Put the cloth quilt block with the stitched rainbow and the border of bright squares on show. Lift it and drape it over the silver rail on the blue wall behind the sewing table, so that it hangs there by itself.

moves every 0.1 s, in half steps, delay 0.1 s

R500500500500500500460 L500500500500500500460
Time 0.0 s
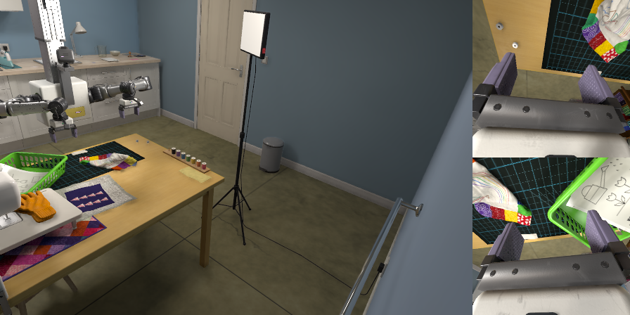C527 R288678603500600500439500421094e207643599 L345672694500600500438500421094e347638774

R501506507500496500460 L500508497500500500460
R500516518500488500460 L499518493500500500460
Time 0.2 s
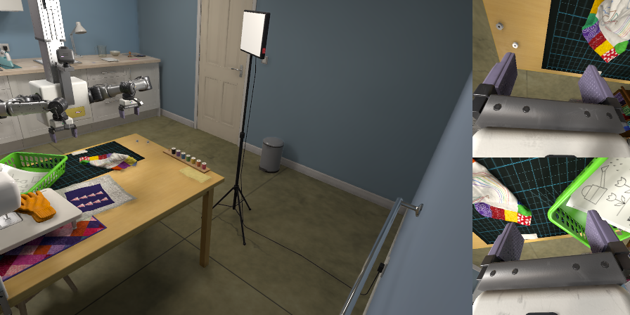C527 R288678603500600500439500421094e207643599 L345672694500600500438500421094e347638774

R502530533500478500500 L500534487500500500460
R501542544500468500500 L500548482500500500465
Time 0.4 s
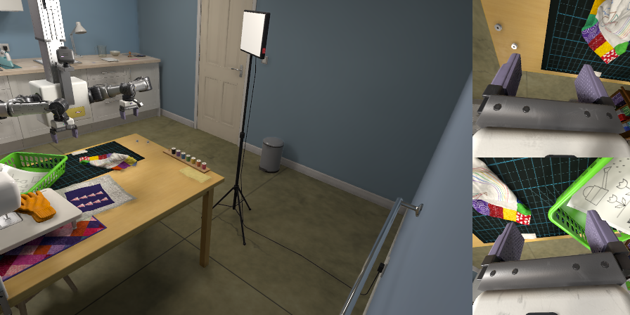C527 R288680606500600500443500418089e207644599 L345674693500600500438500421077e347639774

R503550553500464500466 L498558479
R502552556500462500500 L499558477
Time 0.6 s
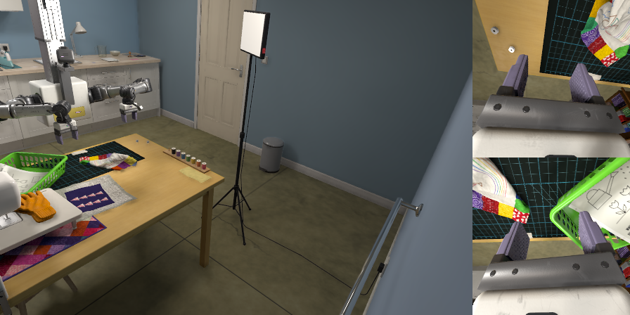C527 R288686612500600500457500410066e208647599 L345681690500600500438500421055e348643771

R502552556500462500500 L499558477
R501550554500462500500 L499558477
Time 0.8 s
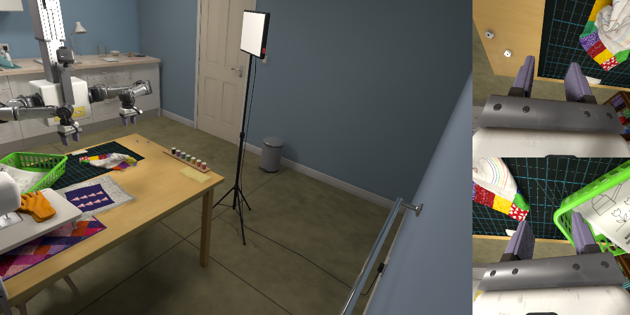C527 R288690617500600499466500406053e208648598 L345686688500600500438500421047e349644770

R501550554500462500500e517516501 L499558477e502520480
R501550554500462500500e518514503 L499558477
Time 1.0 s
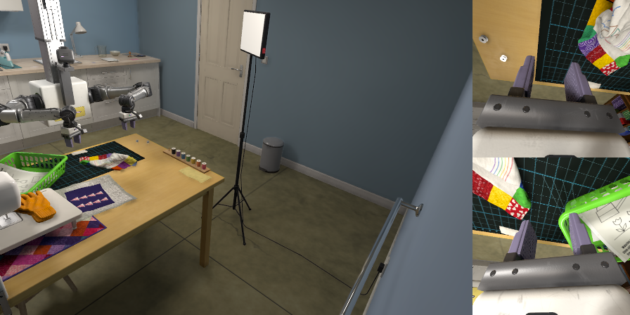C527 R289696622500600499479499402050e210651598 L345692686500600500438500421047e349647768

R502550556501462502500 L499556477
R502550556503464500500 L498558479
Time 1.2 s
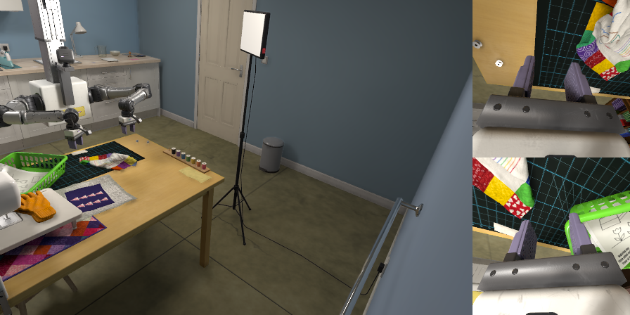C527 R289701628500600499493499400050e212652599 L345698683500600500438500421047e349649766

R501552554500462500500 L499558477
R501552554500462500500 L499558477
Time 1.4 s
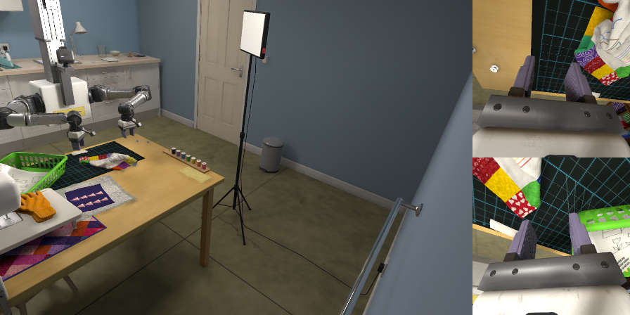C527 R289706634500600500507500400050e215655599 L344704681500600500438500421047e349652763

R501550554500462500500 L500556479
R502550556502462499500 L499558477
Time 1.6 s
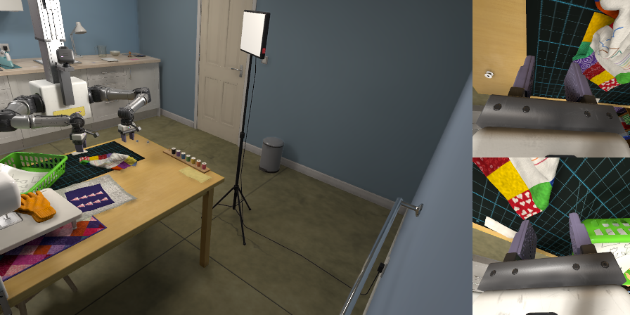C527 R289712639500600500521500402050e217657600 L344710679500600500438500421047e349656761

R501550554500464500500 L500556479e496526474
R501548551500466500500 L498554479e495522473
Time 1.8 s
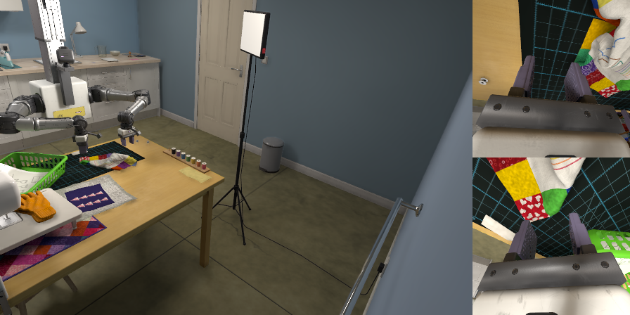C527 R289718646500600500537500407050e222662601 L344717676500600500438500421047e349660757

R502538543500470500500 L499544483
R502528530500478500500 L500530487
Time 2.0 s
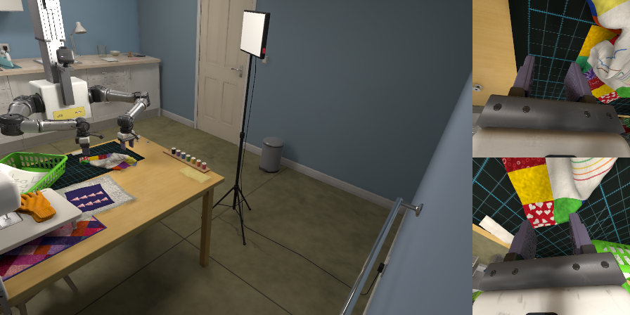C527 R290722650500600500545500411050e224663602 L344722674500600500438500421047e348661755

R500514516 L500516494
hold
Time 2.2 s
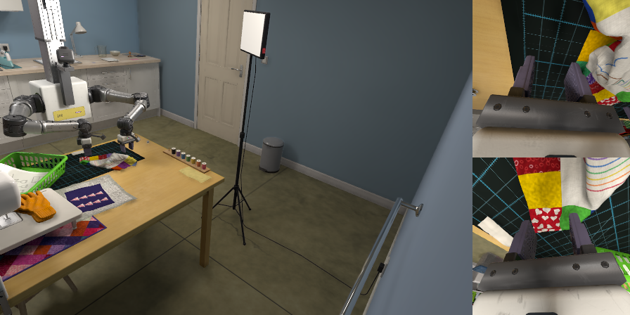C527 R290724653500600499551499414050e226665603 L344724673500600500438500421047e348663754

hold
R500500500 L500502500
R500504500500498500500 L499510496
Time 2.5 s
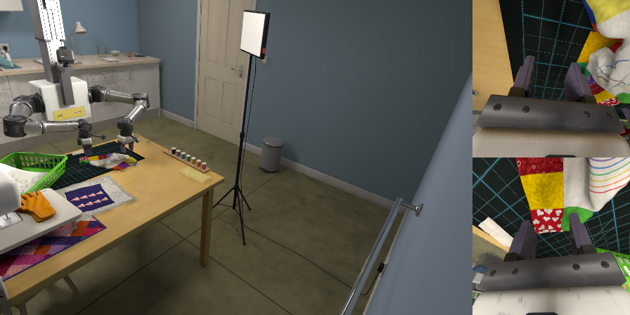C527 R290725653500600499551499414050e227665603 L344725673500600500438500421047e348664754

R500510500 L497520490
R499516498501500502500 L496532483
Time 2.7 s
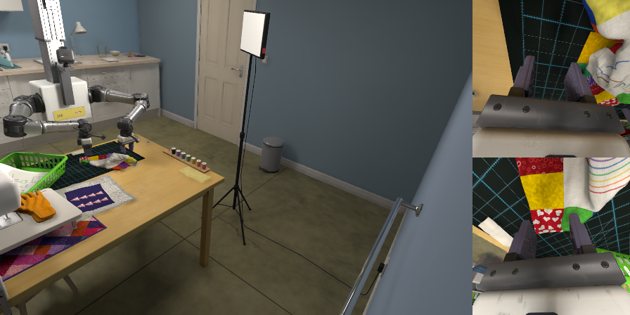C527 R290725653500600500551500414050e227665603 L344725673500600500438500421047e348664753

R497520500 L492540478
R497522500e499506498 L485536470
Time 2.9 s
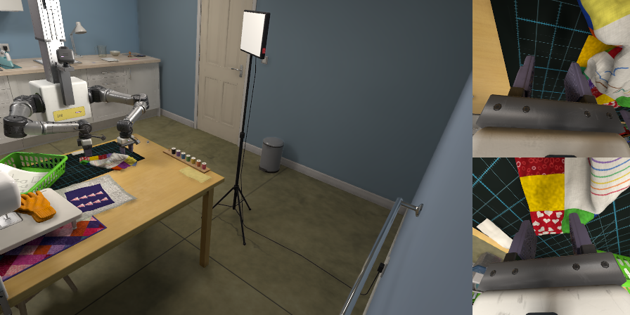C527 R290726653500600500552500414050e227666603 L344728671500600500438500421047e347666751

R497522500e500504497 L479526466
R499520498 L474516459
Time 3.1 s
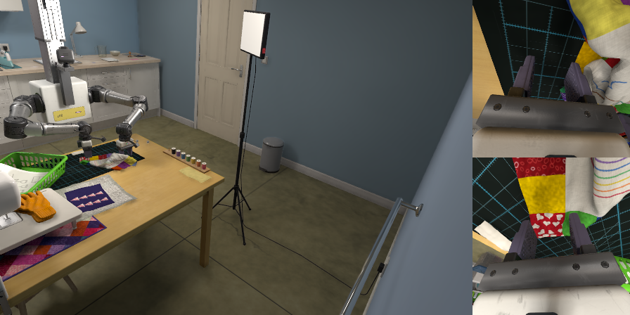C527 R289729653499600500551500414050e227668603 L342733667500600500438500421047e346670746

R499518498502500499500 L472506458e482502457
R499516498 L469500458e481496456
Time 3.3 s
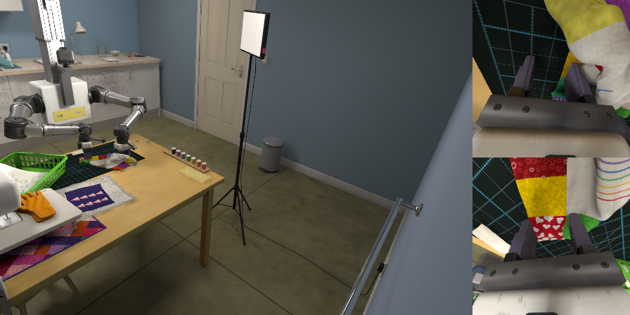C527 R289731653500600500551500414050e227668603 L339735663500600500438500421047e344670742

R499516498 L472502461
R499514498 L478502471
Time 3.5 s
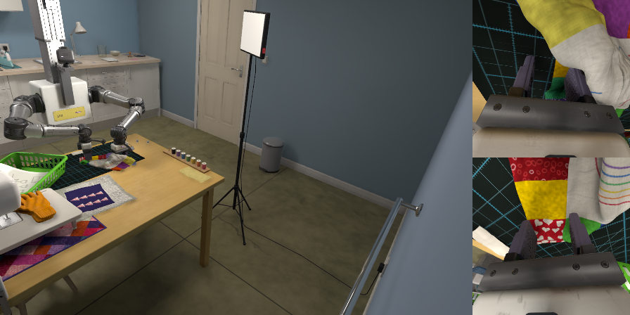C527 R289733653500600501551501414050e226670603 L336735659500600500438500421047e342670737

R500508500 L486500483
L494500492
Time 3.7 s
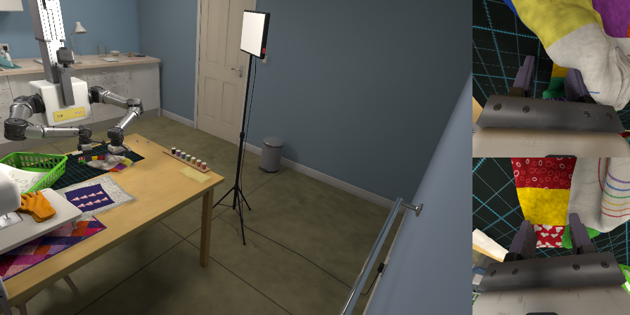C527 R289734653500600501551501414050e226670603 L334735657500600500438500421047e341670736

hold
hold
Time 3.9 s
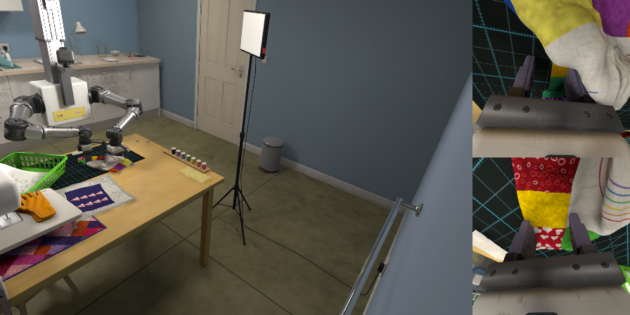C527 R289735653500600501551501414050e226670603 L333735656500600500438500421047e340671735

hold
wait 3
R493504498 L496504493
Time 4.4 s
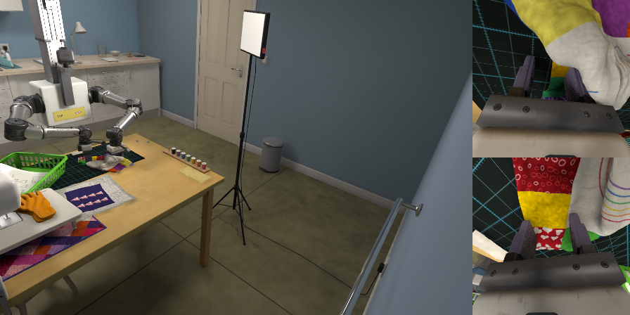C527 R289735653500600501551501414050e226670603 L333735656500600500438500421047e340671735

R487508498498500501500 L491508486
R487510498 L490508485
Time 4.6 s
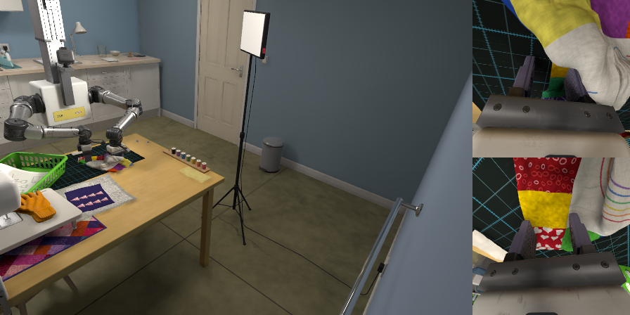C527 R288735653500600501551501414050e226670603 L333735655500600500438500421047e340671735

R490506498 L494506490
L498504494
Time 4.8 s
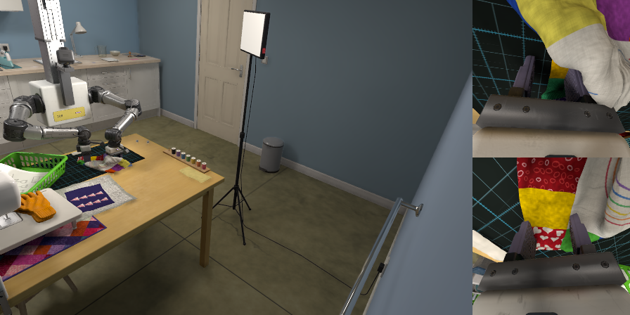C527 R287736653499600500551500414050e226671603 L332736653500600500438500421047e339672733

hold
hold
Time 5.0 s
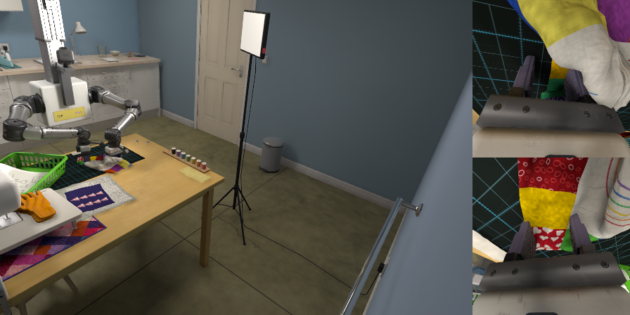C527 R287736653500600500551500414050e225671602 L332736653500600500438500421047e339672732

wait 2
R500504500
R500506500 L498506501
R498510501 L498508501
hold
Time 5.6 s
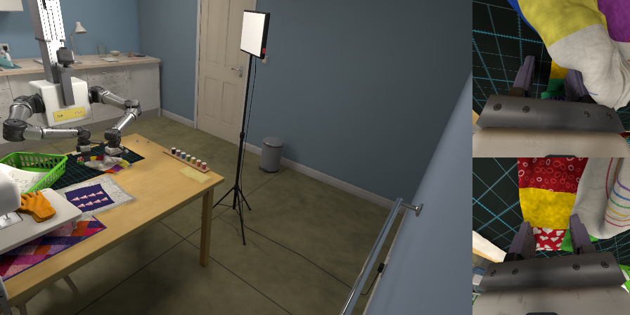C527 R287736653500600500551500414050e225671602 L332736653500600500438500421046e339672732

R498510501500500500500 L500508503
L500508503
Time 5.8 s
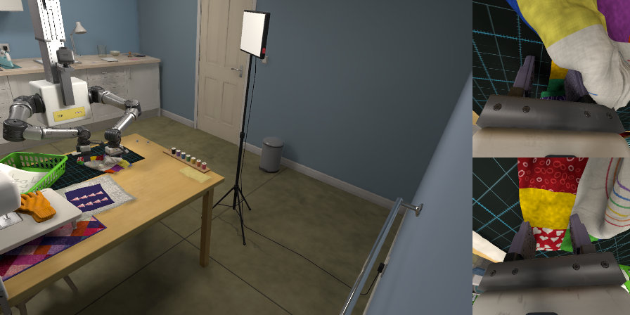C527 R287736653500600500551500414050e225671602 L332736653499600499438499421047e339672732

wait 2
R498510501500498500492 L500508503500498497495
R498510501500496500490 L500508503499498498490
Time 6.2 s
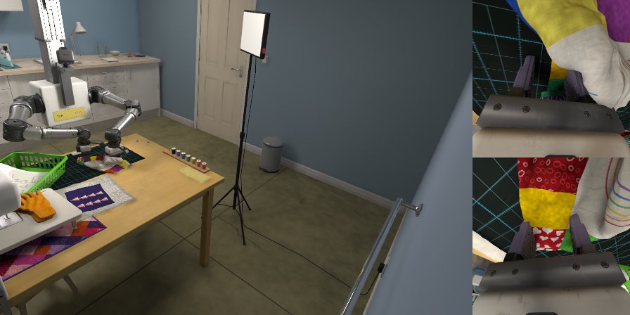C527 R287736653500600500552500414050e225671602 L332736653499600499438499421047e339672732

L500508503500496500500
R497510500500498500500 L498508501500496500484
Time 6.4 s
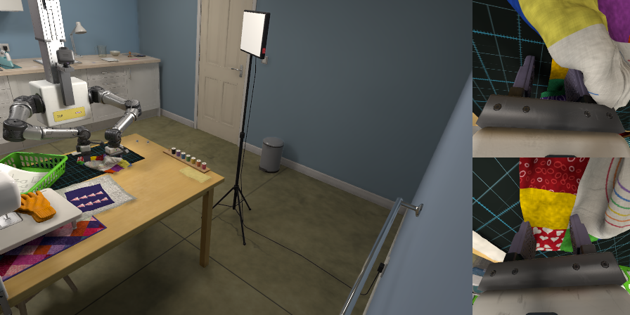C527 R287736653500600500553500415050e225671602 L332736653499600498439498421046e339672733

R497510500500496500490 L500508503500496500500
R497510503500496500490 L500508506500498500493
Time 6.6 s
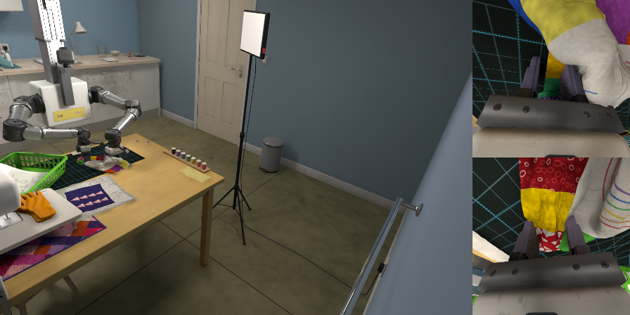C527 R287736652500600500553500415039e225671602 L331736652499600498440498420031e339672733

R497510503498498501490 L500508506500498500500
R497510503498498501490 L498508504500498500495
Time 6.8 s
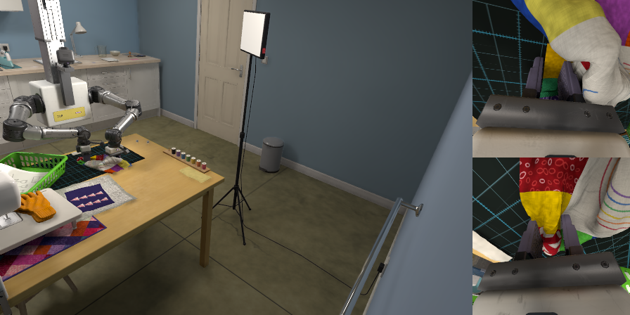C527 R287736652500600500554500416029e225671602 L332736652498600497441497420025e339672733

R497510503500496500490 L498508504500496500500
R497510503500496500494 L500508506500496500493
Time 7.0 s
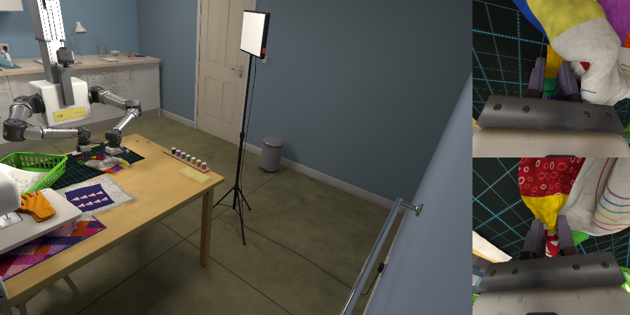C527 R287736652500600499555499417019e225671603 L331736652498600497441496419021e339673733

hold
R496510501501498502495 L501508504502498499496
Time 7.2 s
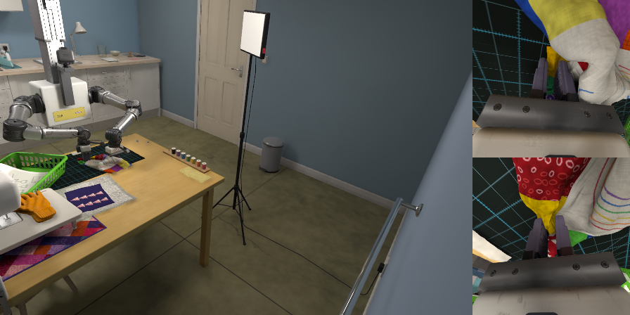C527 R287736652500600499556499417015e225671603 L331736652498600496443495418014e340673734

R496510501501496502500 L501508504502496499500
R496510501501496502496 L500508506502496499497
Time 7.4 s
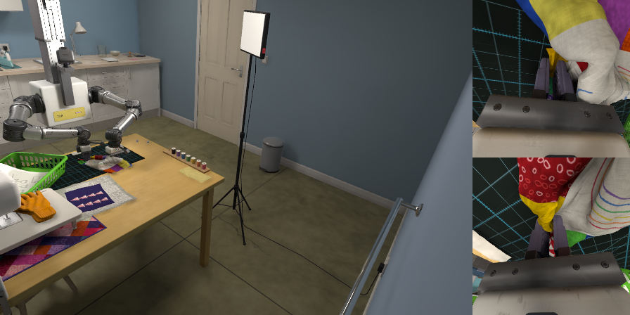C527 R287736652500600500557500418011e225671602 L331736652498600496443496418010e340673734

hold
R497510503498498501495 L500508506503498500495
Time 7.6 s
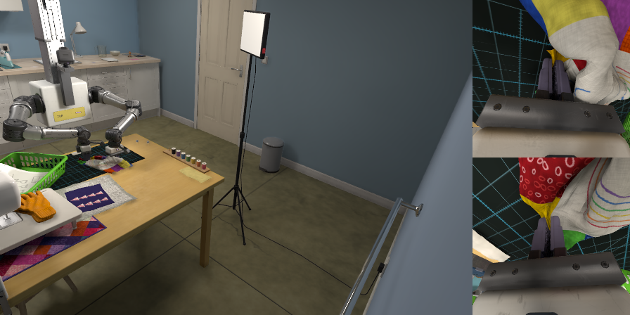C527 R287736652500600500558500418004e225671602 L331736652498600496444495417004e340673734

R495510504498496501500 L500508506503496500500
R495510504
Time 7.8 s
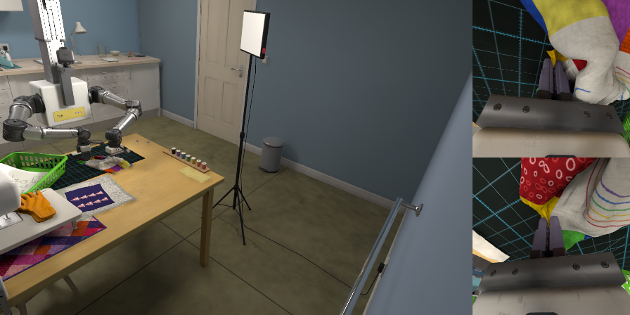C527 R287736652500600499558499419002e225671602 L331736652497600496445496417002e340673734

hold
hold
R497504503500498500500 L501500507499496498500
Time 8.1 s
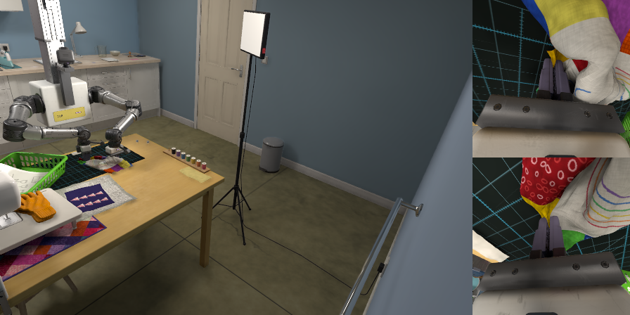C527 R287736652501600499559499419002e225671602 L331736652498600497446496416002e340673734

R497494500 L501490510499492498500
R499476498496496498500 L503470513496486498500
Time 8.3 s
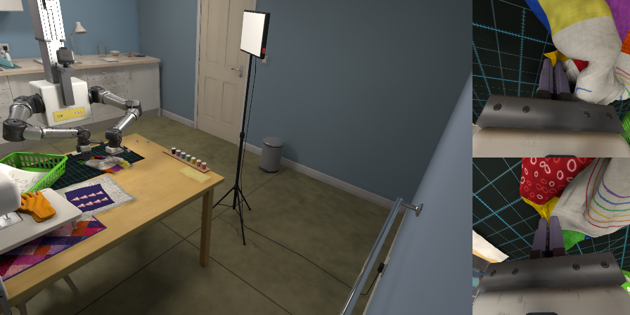C527 R287736652501600499560499420002e225671602 L332736653498600496447496415002e340673734

R502456493495496497500 L506448516493480498500e516464528
R507436486494496492500 L508428519490474498500e519454541
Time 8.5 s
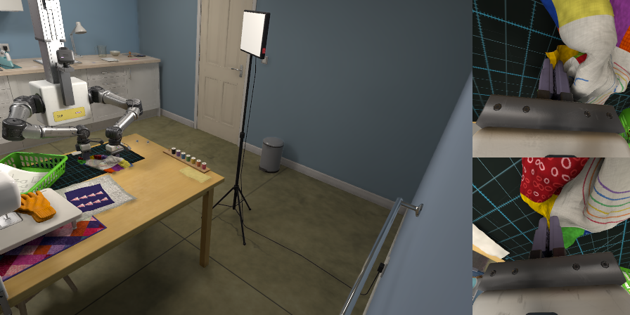C527 R287731652502600497561497421002e224668602 L332730655499600493454494411002e342669738

R507426484492494491500 L511416525487468498500e520448546
R506420485491492492500 L509410526487464498500e519450550
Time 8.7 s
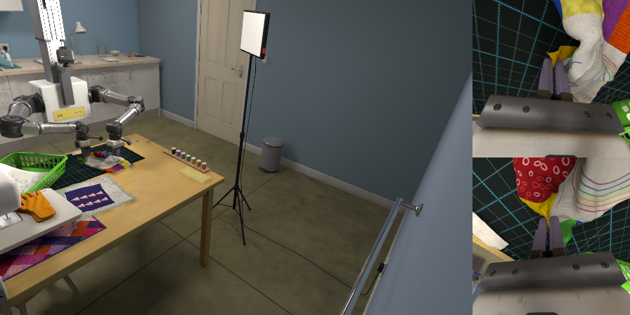C527 R288724650505600495562492422002e223663601 L333722657501599489464490407002e344663742

R504416483491492492500 L508406528487462498500e513448544
R506414482489494491500 L508402525487462498500e510446546
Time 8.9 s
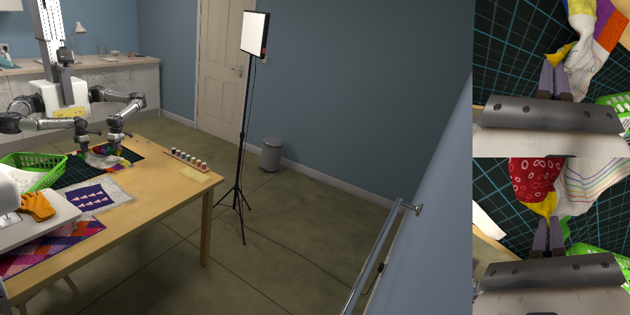C527 R288717649507599492564489424002e222661601 L334714659503599486473487404002e345661745

R506416479489494491500 L505404522486464499500e506448542
R506414479491492492500 L504406520486464499500e503448537
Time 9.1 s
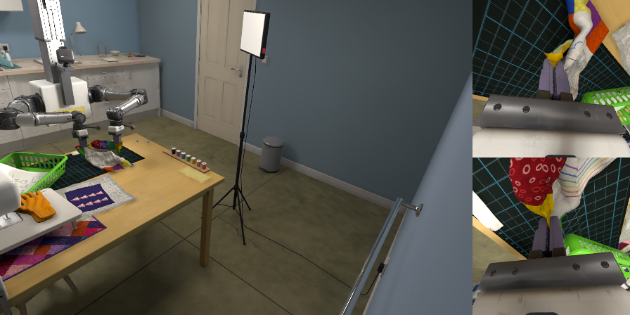C527 R288708647511599489565484425002e220655601 L334704662507598481486483402002e346655750

R506414476492492491500 L503406519487462498500
R507414471491492489500 L500404513487462498500
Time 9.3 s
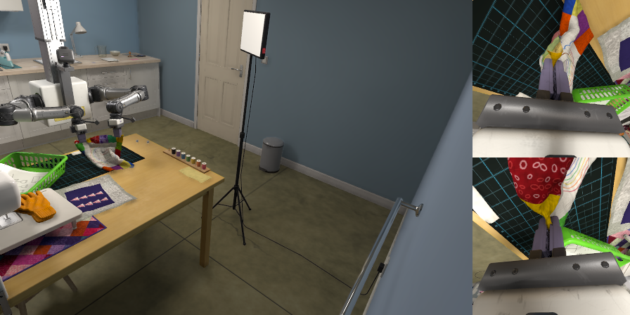C527 R289699645514598486566480428002e218651601 L335694664510597478499478403002e347650754

R505414469489494491500 L496406508486464499500
R506412466489494491500e474454504 L494406505486464499500
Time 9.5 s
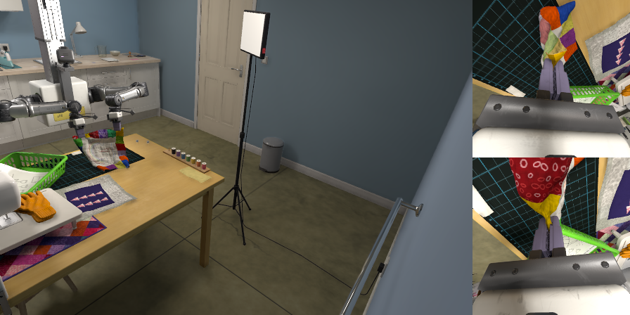C527 R290690642519597484567475430002e216646601 L335684665514596475512473404002e346645756

R506412466489494491500 L491406502487462498500
R507412462489492491500 L489406499487462498500e479442500
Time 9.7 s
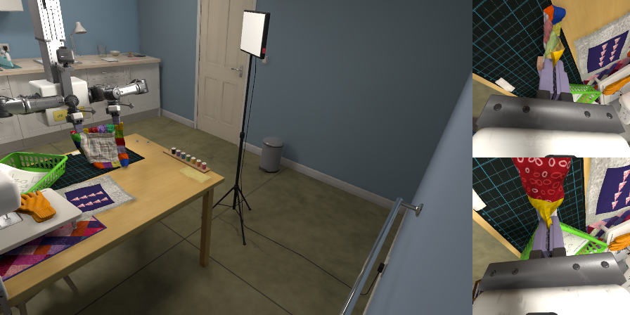C527 R290681638522596481568471433002e213642601 L334674666518594472524468408002e345640758

R506412461489492491500 L486406496487462498500e475440495
R506412458491494489500 L485406494486464496500e474442494
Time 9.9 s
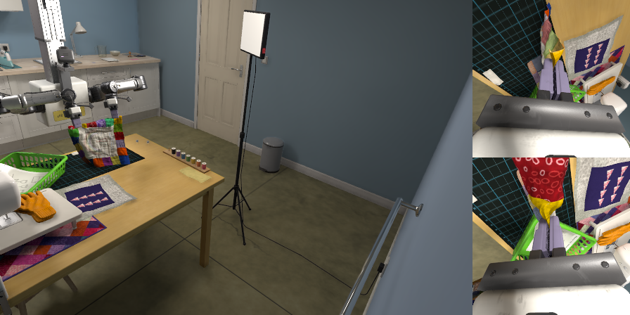C527 R291672634526594478569466436002e210638602 L333664666523593470536464414002e343634758

R505412456491494489500 L485406492486464496500e470444489
R505410454489492491500 L484406490486462496500
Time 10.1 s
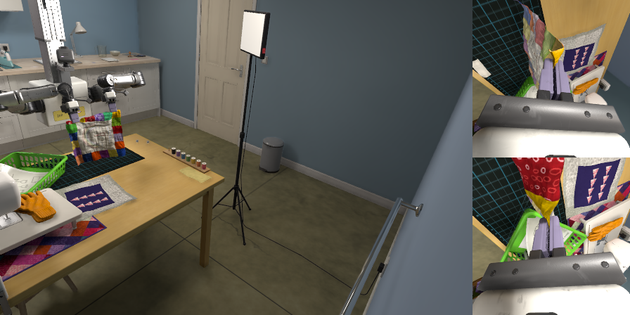C527 R291662630530592476569462438002e208635602 L331655665528591469546459421002e340628757

R504412455489492491500 L481408490487462498500
R505418459491494492500 L482416491487466498500
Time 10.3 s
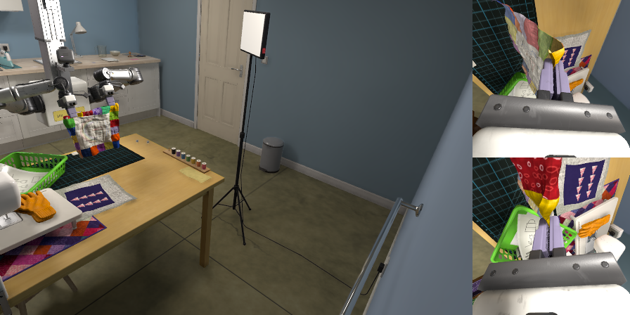C527 R292651624534590473569456443002e205631603 L329642664534589469559454433002e335619755

R504432465492496494500 L486428493489472499500
R504452473493498495500e492480506 L492448496493480498500
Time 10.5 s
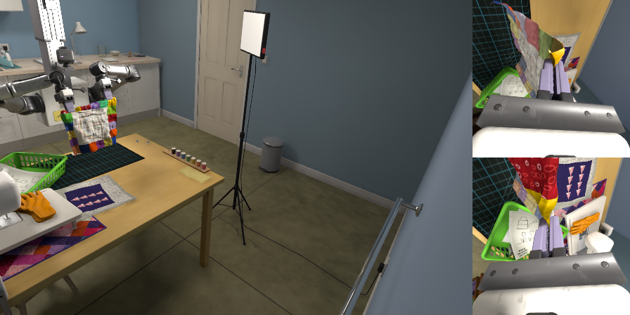C527 R292645621536589472569454445002e204630604 L327636663537588469564452440002e333617754

R503470482496498495500 L495468497496488498500
R499486490 L499486498499494498500
